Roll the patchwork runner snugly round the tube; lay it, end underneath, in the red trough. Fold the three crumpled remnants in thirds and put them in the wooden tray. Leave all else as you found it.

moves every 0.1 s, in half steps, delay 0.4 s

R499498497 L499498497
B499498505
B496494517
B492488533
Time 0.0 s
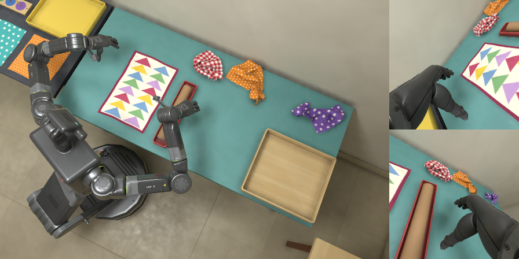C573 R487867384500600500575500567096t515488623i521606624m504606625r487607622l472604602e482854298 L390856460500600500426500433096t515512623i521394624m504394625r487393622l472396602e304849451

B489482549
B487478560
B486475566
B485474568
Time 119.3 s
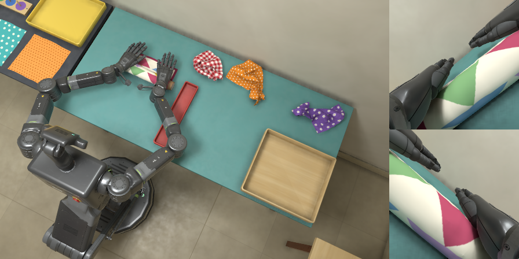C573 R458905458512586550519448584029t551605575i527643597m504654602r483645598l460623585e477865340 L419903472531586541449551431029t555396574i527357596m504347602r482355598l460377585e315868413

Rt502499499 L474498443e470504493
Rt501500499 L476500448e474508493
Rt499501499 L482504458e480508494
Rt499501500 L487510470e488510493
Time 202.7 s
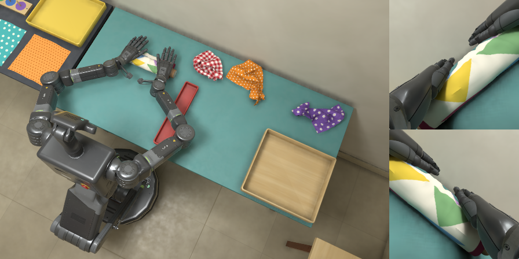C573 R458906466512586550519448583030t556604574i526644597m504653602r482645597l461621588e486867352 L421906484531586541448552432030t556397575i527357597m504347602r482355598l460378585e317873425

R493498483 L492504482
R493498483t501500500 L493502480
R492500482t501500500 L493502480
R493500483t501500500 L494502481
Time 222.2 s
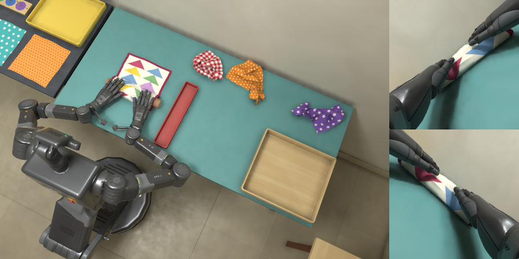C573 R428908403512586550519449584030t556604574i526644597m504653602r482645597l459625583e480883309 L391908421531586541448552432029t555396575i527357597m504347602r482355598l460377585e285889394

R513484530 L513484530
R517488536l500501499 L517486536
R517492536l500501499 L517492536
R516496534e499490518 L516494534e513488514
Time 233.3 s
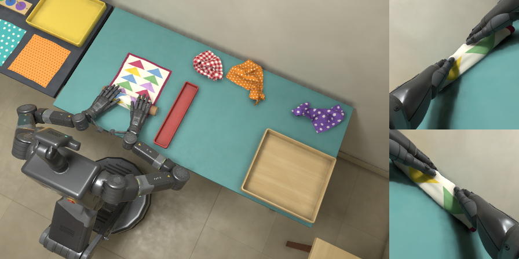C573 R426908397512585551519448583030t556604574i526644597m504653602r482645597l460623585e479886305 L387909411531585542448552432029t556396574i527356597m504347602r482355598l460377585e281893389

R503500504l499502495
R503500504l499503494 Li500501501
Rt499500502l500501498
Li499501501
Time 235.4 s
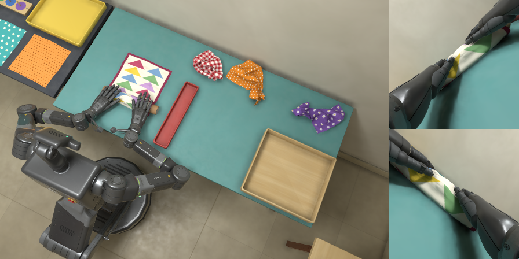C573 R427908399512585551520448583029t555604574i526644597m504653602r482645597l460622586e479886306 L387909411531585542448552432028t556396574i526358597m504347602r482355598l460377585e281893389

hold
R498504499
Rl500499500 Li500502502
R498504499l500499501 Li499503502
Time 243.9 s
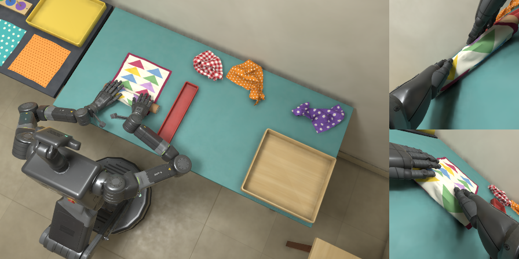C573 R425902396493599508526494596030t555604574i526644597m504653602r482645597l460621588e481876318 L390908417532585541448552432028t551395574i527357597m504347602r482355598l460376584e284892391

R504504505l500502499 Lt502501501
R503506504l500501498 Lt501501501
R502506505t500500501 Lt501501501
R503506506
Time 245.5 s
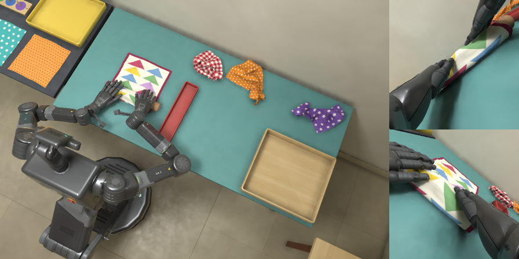C573 R428904402492599510526492596029t556605573i526644597m504653602r482645597l460622585e480877318 L390909418531586541448551432029t555396575i527357597m504347602r482355598l460377584e284892391

Rt499498505
hold
Rt500497505
R501498498498500499500t501497504
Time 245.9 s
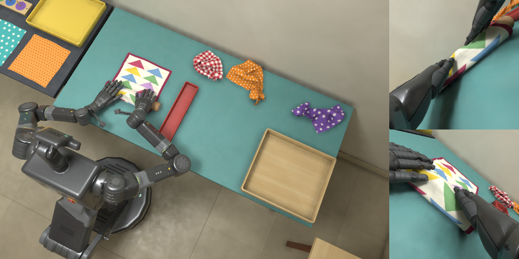C573 R428904403492599510526492596030t557604574i526644597m504653602r482645597l460622585e480876319 L390909418531586541448551432029t556396575i527356597m504347602r482355598l460377585e284892391

R499498497496500498500t501497504
R499496497t499498503
R499492497t498499502
R503484499t499500501
R507476499496500498500 Ll500501501
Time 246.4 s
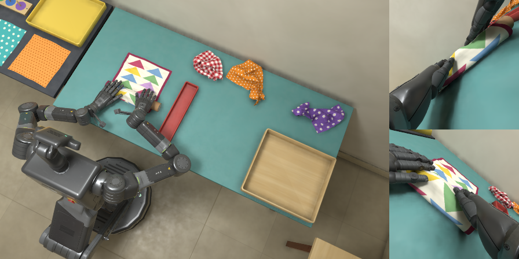C573 R428904403491599511526492596031t556603575i526644597m504653602r482645597l460622585e480876319 L390909418531586541448551432029t556396575i527356597m504347602r482355598l460377585e284892391

R516470500496502498500t499502498
R524466497495506497500t500502497
R532466495496508495500
R538464493494510494500t499501499
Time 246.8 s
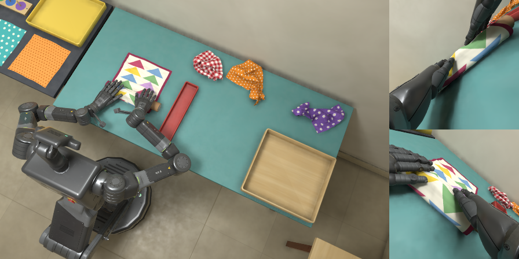C573 R428902403492599509526493596032t556602578i526644597m504653602r482645597l460622585e480875320 L390909418531586541448551432029t556396575i527356597m504347602r482355598l460377585e284892391

R539464491494510494500t499501499
R540464494494510494500
R538464493494510494500
R538464493493510496500
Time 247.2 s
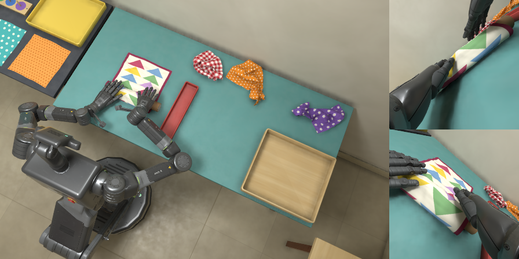C573 R433897402494600507529495596030t556604575i526644597m504653602r482645597l460622585e482872321 L390908418531586541448551432029t556396575i527356597m504347602r482355598l460377585e284892391

R537466495495510497500t501499500
R535468494496508495500
R528474495496506495500t501500500
R519480494
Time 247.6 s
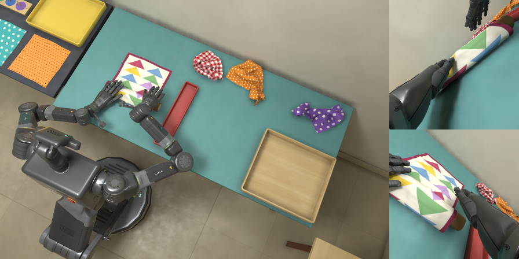C573 R441890401498600502535498594029t555604574i526644597m504653602r482645597l460622585e483867321 L390908418531586541448551432029t556396575i527356597m504347602r482355598l460377585e284892391

R511488497498504499500
hold
hold
hold
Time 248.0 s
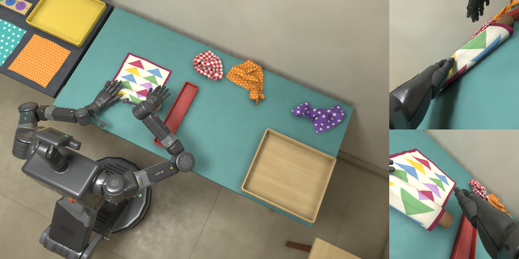C573 R448884400501600499541501591030t556604574i526644597m504653602r482645597l460622585e485863321 L390908418531586541448551432029t556396575i527356597m504347602r482355598l460377585e284892391

hold
hold
R498498499
hold
R498498499
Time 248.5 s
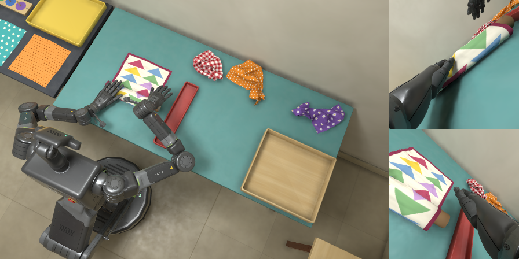C573 R449883400501600498542501591030t556604574i526644597m504653602r482645597l460622585e485862321 L390908418531586541448551432029t556396575i527356597m504347602r482355598l460377585e284892391

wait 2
R498498499t503498501i500498502m500500501
Rt518481512i498490511m500494507r500498502
Rt521452530i496477520m500482515r502489511l502498504
Rt499425544i495469522m500466520r503479517l505493509
Rt456412538i497478514m500467515r504474517l509486514
Rt442431520i498484508m499476508r503475513l510485513
Rt460462504m500486503r502483507l506490507
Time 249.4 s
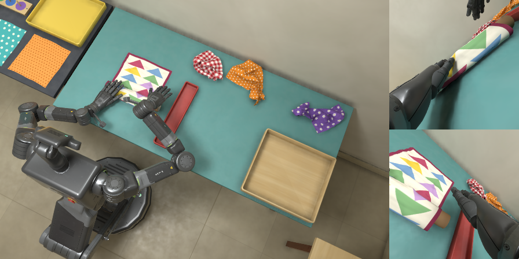C573 R449883400501600498542501591035t568594581i525638604m504649606r482643599l460623585e485862321 L390908418531586541448551432029t556396575i527356597m504347602r482355598l460377585e284892391

Rt484482497m500493501l503495504
Rt492493498
R501498498t494499500i500498501m500496500r500496500l501499501
R504498497l501498501
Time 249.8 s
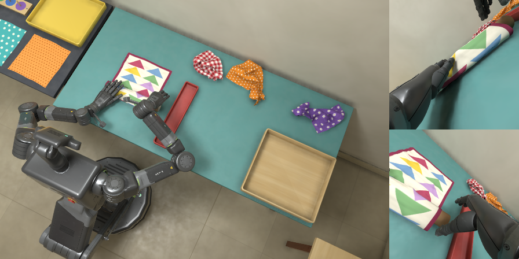C573 R449883400501600498542501591096t528499626i521608623m504611625r487613620l470607600e485862321 L390908418531586541448551432029t556396575i527356597m504347602r482355598l460377585e284892391

R508498498t498505501i500496501m500496500r500495500l501497502
R511500497502498501500t499505501i500496501m500496500r500494500
R514500496t500506500i500492500m500491500r500494500l500494503e509494484
R516502495i501494499m500490500r500494500l500492504
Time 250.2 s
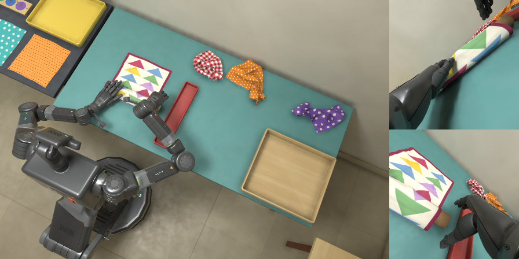C573 R449883400501600498542501591096t516489624i521604625m504605626r487605621l472604602e485862321 L390908418531586541448551432029t556396575i527356597m504347602r482355598l460377585e284892391

R516500495t500508500i501495499m500488500r500491500l500492504
R515500497t500510500i500494499m500495500r500494500l500492503
R515500497502498501500t500512500i500490500m500493500r500491500l500490502
R515502497t500510500i500491500r500494500
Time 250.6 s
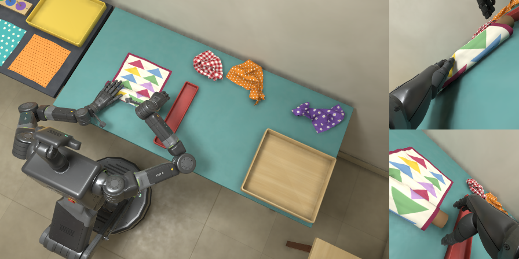C573 R452883400501600499541501591084t515496625i520594627m504597626r487598621l472599605e486862319 L390908418531586541448551432029t556396575i527356597m504347602r482355598l460377585e284892391

R515502497t500511500i500489500m500490500r500491500l500494500
R513502498t500509500i500496500m500490500r500489500l500495500
R511504497t500509500i500495500m500489500r500488500l500495500
R508508498t500502500i500494500m500494500r500495500l500495500
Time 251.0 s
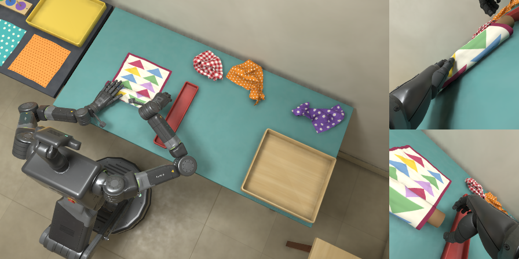C573 R455884399500600499541501591063t515508624i521584626m504587626r487588621l472586609e487862316 L390909418531586541448551432029t556396575i527356597m504347602r482355598l460377585e284892391

R505510498t500503500m500494500r500495500l500495500
R501514498t500503500i500494500r500496500l500495500
R499516497t500504500i500494500m500494500r500495500l500495500
R498518499t500504500r500495500l500495500
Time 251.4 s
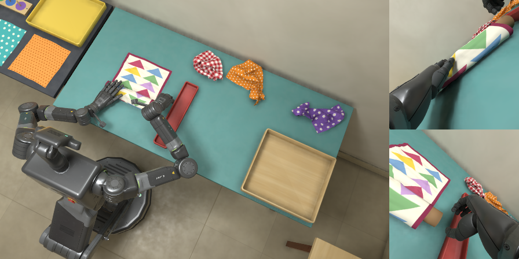C573 R458885399500600499541501591041t515519625i521577626m504575626r487575621l472580609e488862314 L390909418531586541448551432029t556396575i527356597m504347602r482355598l460377585e284892391

R498516499t500505500i500495500m500495500r500495500l500495500
R498516499t500505500r500496500l500495500
R498516499t500505500i500496500m500496500r500495500l500495500
R499514497t500505500r500497500l501496500 Ll501500501
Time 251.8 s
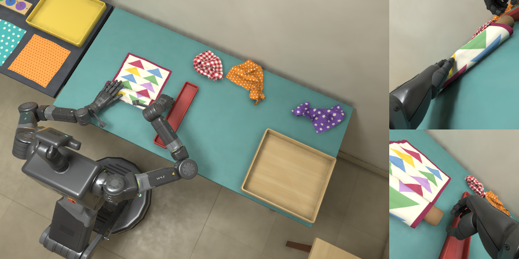C573 R458888399500600499541500591031t515522625i521568626m504568626r487570621l472573609e488863312 L390909418531586541448551432029t556396575i527356597m504347602r482355598l460377585e284892391

R501510498t500501499i500498499m500499499r500497500l501496500
R500506500t500506498i500495499m500498499
R498504499t500502500i500499500m500499500l500499500
Rt500503500i500499500
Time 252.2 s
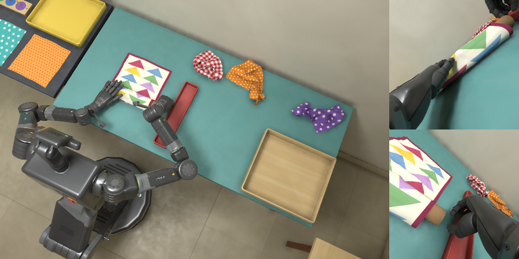C573 R458892399500600499541500591021t515528625i521564626m504564626r487564621l472567609e488865312 L390909418531586541448551432029t556396575i527356597m504347602r482355598l460377585e284892391

Rt500508498i500496498m500498499 Ll500501501
Rt500500501i500501500m499500500
hold
Ll500501500
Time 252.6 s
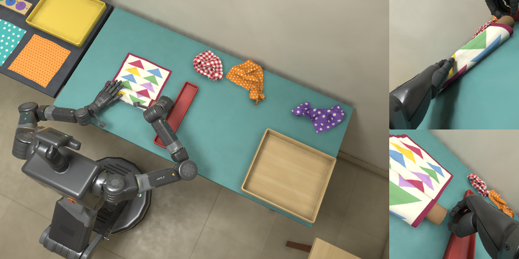C573 R458893399500600499541500591014t515532624i521560625m504562625r487562621l473564609e488866311 L390908418531586541448552432029t556396575i527356597m504347602r482355598l460376585e284892391

R500498500t500498500 Ll500501500
Ll500501500
Ll500501499
Ll500501499
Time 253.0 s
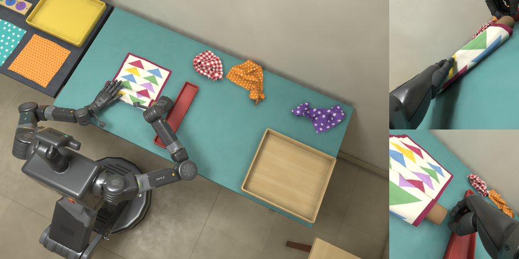C573 R458893399500600499541500591013t515533625i521561625m504561625r487562621l473564609e488866311 L390908418531586542448552432029t556396575i527356597m504347602r482355598l460377585e284892391

Ll500501498
Ll500500497
Ll500498495
Ll500499497
Ll500500502
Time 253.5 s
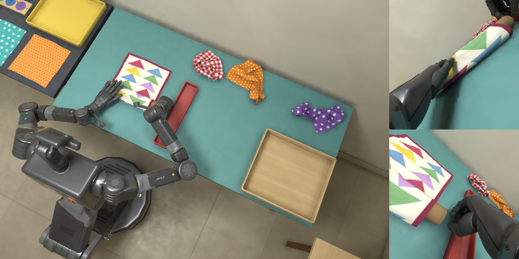C573 R458893399500600499541500591015t515532624i521561625m503562625r487562621l473564609e488866311 L390908418531585542448552432029t556396575i527356597m504347602r482355598l460377586e284892391

hold
R497498496 Ll500502503
R496498495 Ll500501501
R492498494
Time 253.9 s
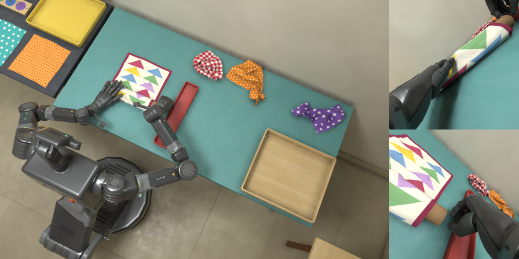C573 R458893399500600499541500591015t515532624i521561625m503562625r487562621l473564609e488866311 L390909418531586541448551432029t556396575i527356597m504347602r482355598l460377582e284892391

R490500493 L498496499l500500501
R489500492 Ll500500501
R487500491
R488498493
